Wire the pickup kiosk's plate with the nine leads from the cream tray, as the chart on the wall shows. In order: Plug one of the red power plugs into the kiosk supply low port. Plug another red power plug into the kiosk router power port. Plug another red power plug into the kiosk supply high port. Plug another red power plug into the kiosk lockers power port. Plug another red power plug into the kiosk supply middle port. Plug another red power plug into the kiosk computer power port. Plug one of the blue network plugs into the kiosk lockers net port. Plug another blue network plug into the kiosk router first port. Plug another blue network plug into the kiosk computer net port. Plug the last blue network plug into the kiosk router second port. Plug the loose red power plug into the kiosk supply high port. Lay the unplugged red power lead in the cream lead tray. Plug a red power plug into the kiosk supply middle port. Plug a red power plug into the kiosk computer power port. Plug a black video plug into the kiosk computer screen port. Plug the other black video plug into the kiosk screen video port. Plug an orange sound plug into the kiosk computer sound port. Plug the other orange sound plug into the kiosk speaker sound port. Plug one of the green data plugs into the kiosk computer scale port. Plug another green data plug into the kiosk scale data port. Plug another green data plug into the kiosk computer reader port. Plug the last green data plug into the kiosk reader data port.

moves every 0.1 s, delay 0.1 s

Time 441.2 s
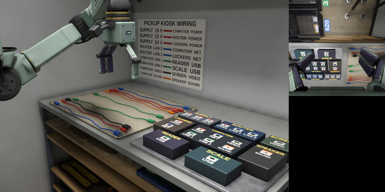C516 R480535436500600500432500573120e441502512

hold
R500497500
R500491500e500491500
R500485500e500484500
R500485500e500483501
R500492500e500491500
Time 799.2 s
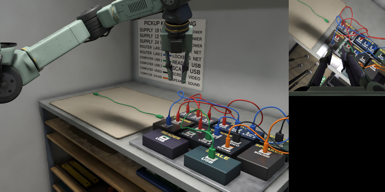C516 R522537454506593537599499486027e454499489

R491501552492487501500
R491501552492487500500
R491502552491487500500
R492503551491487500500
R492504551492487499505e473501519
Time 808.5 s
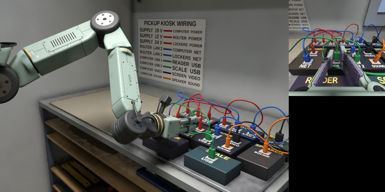C516 R532575447571522567568500427016e467505474

R500504500
R500504500
R500504500
R500504500499500501500
hold
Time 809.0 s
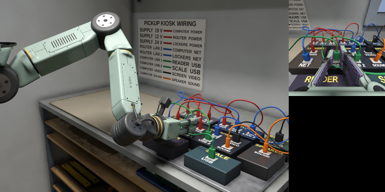C516 R532576447571521567568500427016e468506473

hold
R500506500
R500508500499500502500
R500508500
R500509500498500502500
R500511501
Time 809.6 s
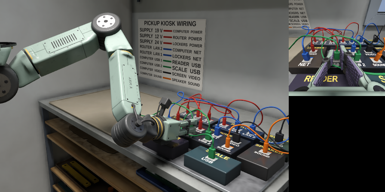C516 R532576447571522567569500427016e468507473

R501511501498500503500
R501511501
R501513501
hold
hold
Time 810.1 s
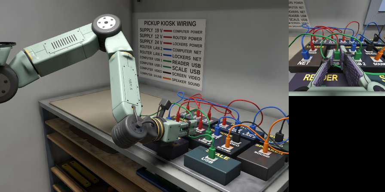C516 R532578447571522567569499427017e469508474

hold
R501507501499501502500
R500503500500501501500
R500501500
R500499500501500500500
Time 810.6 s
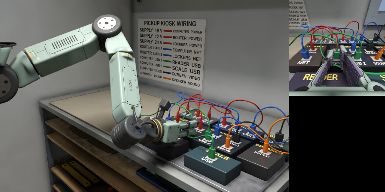C516 R532578447571522567568499427016e469508473

R500498500
hold
hold
R500500500
R500501500500500500511
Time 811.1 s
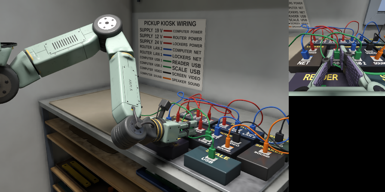C516 R532578447571522567568500427016e469508473

hold
hold
hold
R499500499
R496497496499500502500e498494499
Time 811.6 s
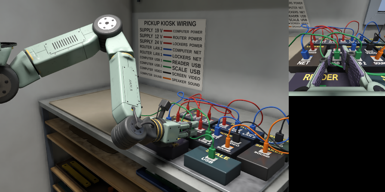C516 R532578447571522567568500427027e469508473

R492494492497500504500e496491501
R488490491494501506500e491486506
R487488492492502508500e486483513
R489485495491504510500e481487524
R491483497490505512500e477495534
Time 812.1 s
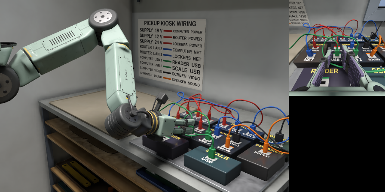C516 R527574443570533563567500426027e465502476

R492482500490506513500e475504541
R492481502490507514500e474513544
R492481505490508514500e473517543
R491483508490509514500e472520540
R489485513492510513500e470520538
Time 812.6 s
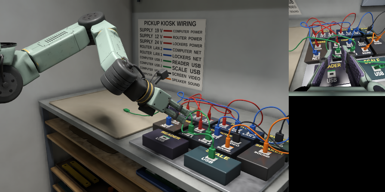C516 R522564443565560547558500418027e452505496

R486486518493511512500e465517536
R483488523493513512500
R482490526494514512500
R481490528495514512500
R480491529496514513500
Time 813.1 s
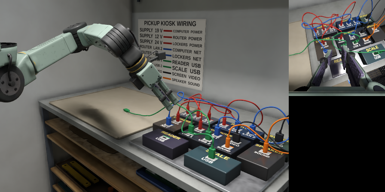C516 R514557453557579524539500408027e432513515

R480492529497514513500
R480493530497514513503
R481496531498514512500
R483499532499515512508
R485503533500516512500
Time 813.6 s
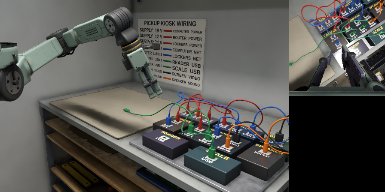C516 R504553468542591505514500401030e413519524

R486507535501516511506
R487508535501516510500
R487509536501516510507e490513504
R487509537502516510500
R487509536503517510507
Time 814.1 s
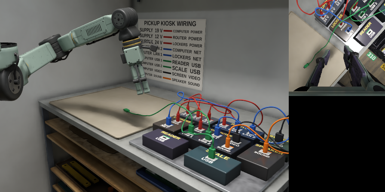C516 R496556486524597496484499401043e404526527

R487508536504517510500e490490500
R487508536504517509507e487478498
R487508537505516509500e489476497
R487508537505516508507e492477496
R487508537506517508500e494484497
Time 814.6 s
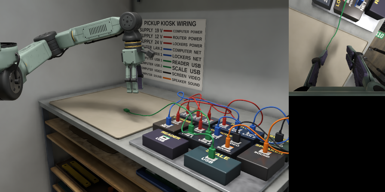C516 R489560506505600497455499411056e399521526

R487508536506516508506
R488510535506516507500
R489513533507515506503e495496499
R489518528506514505500e494496499
R490521523505512504500
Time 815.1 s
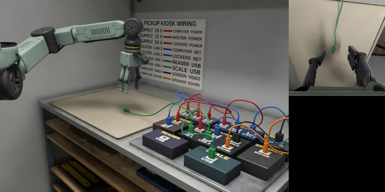C516 R482566525492599507431500428067e397516525

R492522518504510503500
R494519513503507502500
R497511506502504501500
R499504502
hold
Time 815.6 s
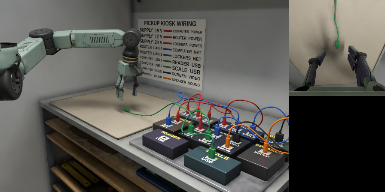C516 R478575533489598515420500440067e394518526

hold
R501506498500500500487
R501513497500502500470
R502519496500503500500
R502520495500503500465
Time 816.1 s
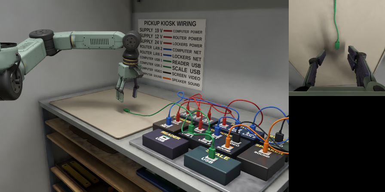C516 R478578532489598515419500441063e394520526

R501518496
R501516497500501500500
R500512498500501500500
R500509500
R500507501
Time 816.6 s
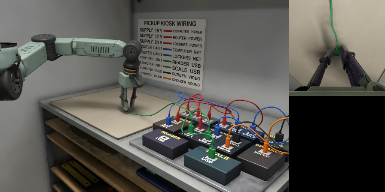C516 R479587531489598516417500444028e395524527

R500507500
R500507500
R500506500
R500503500
hold
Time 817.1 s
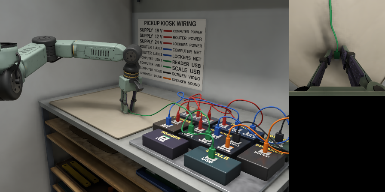C516 R479591531489598516417500444028e395525527

R500501500500500500483
hold
hold
hold
hold
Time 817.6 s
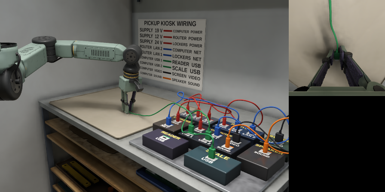C516 R479591531489598516417500444017e395526527

hold
hold
R500501500500500500490
hold
hold
hold
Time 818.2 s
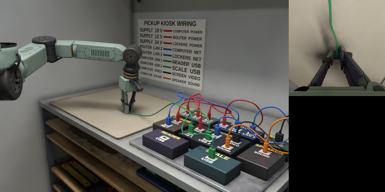C516 R479591531489598516417500444016e395526527

hold
R501493498500495499500
R501485496499490499500
R502477492497487498500
R503475488496484497500
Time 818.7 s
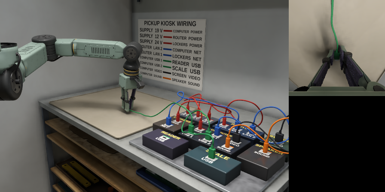C516 R479587530489598514423500437016e395524527

R505475483496482496500
R506476480496482495500
R507478477496482495500
R507479474495482494500
R508479473495482493500
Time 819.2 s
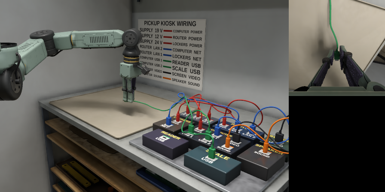C516 R482574519495600504447501415016e395520526

R508479474496482493500
R507480473497483493500
R507480473497483492500e496495499
R508480474497482492500
R508480475498482492500
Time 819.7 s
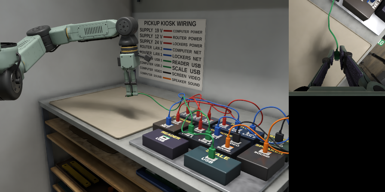C516 R486563505509600499477501403016e394516525

R508479473499482492500
R508479473499482492500
R508482474499483492500
R508484473500484491500
R508490471501485489500e506499499
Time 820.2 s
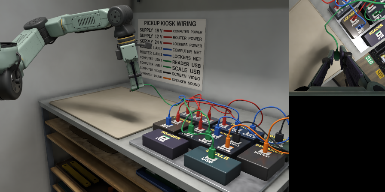C516 R491553491523597503510500401016e393508523

R509495468502486488500e510505502
R511503466503487486500e512498499
R511507465504488485500e517497497
R511508464504489485500e526502497
R511509463505489485500e537504496
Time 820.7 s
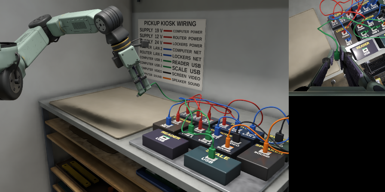C516 R496553473544588516534501406016e399506522

R511509464506489486500e547501490
R511510463507489485500e557501484
R511509464507489486500e562499476
R510509463508488486500e566491465
R510509464509488487500e565485454
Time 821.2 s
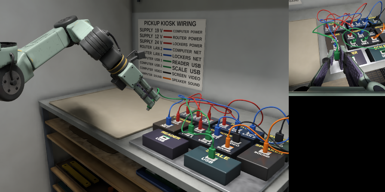C516 R502558454560571537552500415016e425507516

R510509464509489487500
R510510469509490487500
R510512476509492488500e544491446
R510513487508495490500
R509513494507497492500
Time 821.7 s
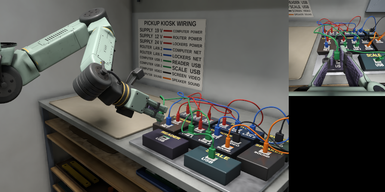C516 R508563439565548558567500426016e456501489

R508514501506498494500
R507512504504499495500
R504508504
hold
hold
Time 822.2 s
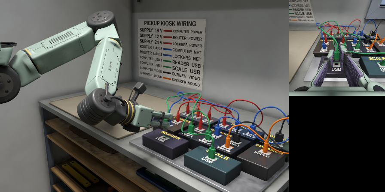C516 R511569439567537564569499427016e463504480

hold
hold
R500506500501500500500
R500512500
R500512500
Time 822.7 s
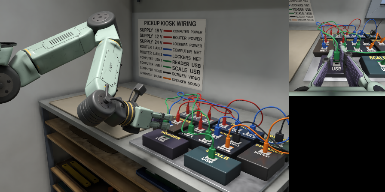C516 R511570439567537564569500427016e464505480

R500510500
R500506500
R501504500
R501503501
R500503501
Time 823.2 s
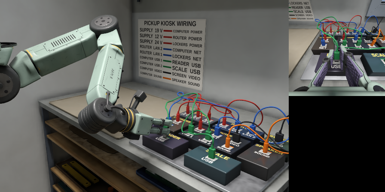C516 R511574439567537564569500427016e466508479

R499503500499500501500
R499504499
R498504497
R496503496
R496503496
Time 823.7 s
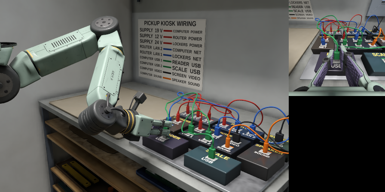C516 R511575439567537564569500428016e466509479

R496503497
hold
hold
hold
R499504499
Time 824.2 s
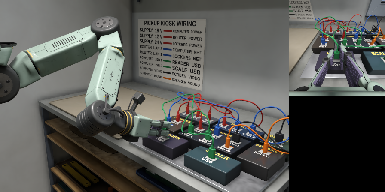C516 R511575439568537564569500427016e467509479

R500506500499500502500
R500507500498500503500
R500507500
R500509500
R500510500
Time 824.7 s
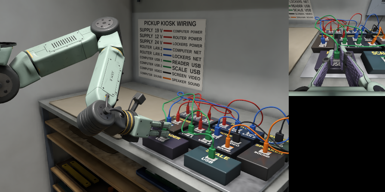C516 R511576439567538564569500427016e467509479

R500511501498500503500
R500510501
hold
hold
R501510501498501503500
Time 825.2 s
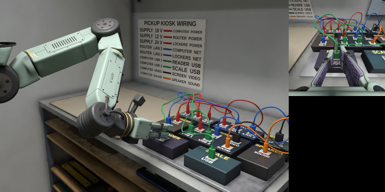C516 R510577439567538564569499428016e467510479

hold
hold
R501506501499500502500
R501503500500500501500
R501501500501500500500
R500499500
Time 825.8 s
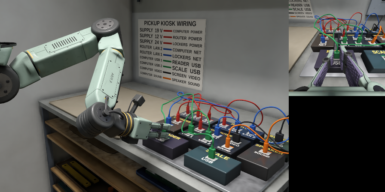C516 R510577439568538563569499427016e467510479

hold
hold
R500500500
R500501500500500500511
hold
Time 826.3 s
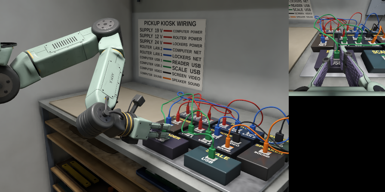C516 R510577439568537563569500427016e467510479

hold
hold
R499499499500500500503
R496497496e501495495
R492495493499500501507e500493493
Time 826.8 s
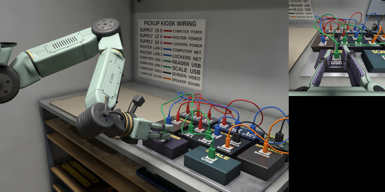C516 R510577438567538563569500427030e467510479

R489492490499500502500e500490492
R487490488498499503517e499488492
R486486486497499503500e498486492
R485484486497500504532e496486495
R487480488497500504500e494485498
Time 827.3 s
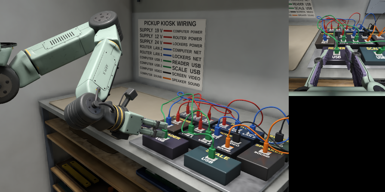C516 R504571432566543562569500428052e467504475

R488478489497500504539e493485500
R489476490497500504500e492486501
R490477491497500503537e492487502
R492480493497499503500e493490502
R495484494498499502500e495492501
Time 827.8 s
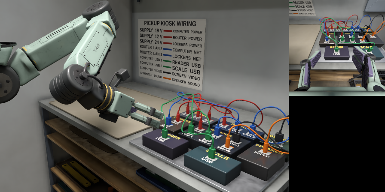C516 R497559426563551559568500427095e463497475

R497491496e497494500
R499497499500500500500
hold
hold
hold
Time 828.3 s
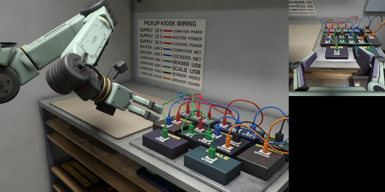C516 R496556425562553559569500427110e461494475

hold
hold
hold
hold
hold
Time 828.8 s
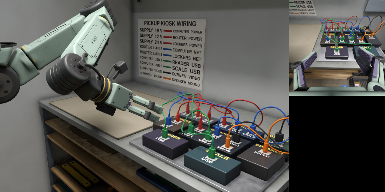C516 R496556425562552559569500427110e461494475

done
